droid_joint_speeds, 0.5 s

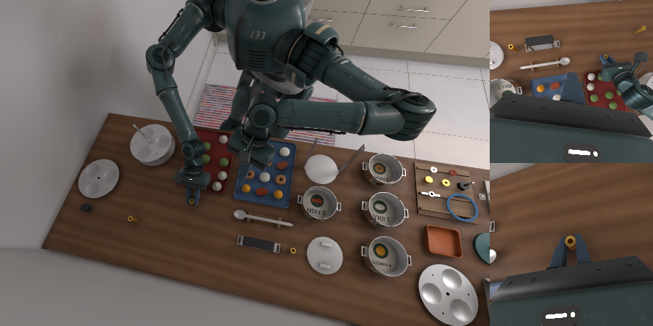R joints 89 -10 -120 61 -124 35 72, 602 159 28, 62 35 -70, 49 -87 -1, 17. L joints 135 66 -119 125 -96 78 67, 449 290 245, 50 9 -86, 17 -99 0, 0. Torso joints 343. Base. Camera 568 455 833, -24 -29 -93, -67 74 -6

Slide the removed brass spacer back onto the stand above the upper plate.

[0.18, 0.09, 0.09, 0.22, 0.08, 0.12, -0.01, 0.90, 0.00, 0.00, 0.00, 0.00, 0.00, 0.00, 0.00, 1.00, 0.000, 0.000, 0.000, 0.000]
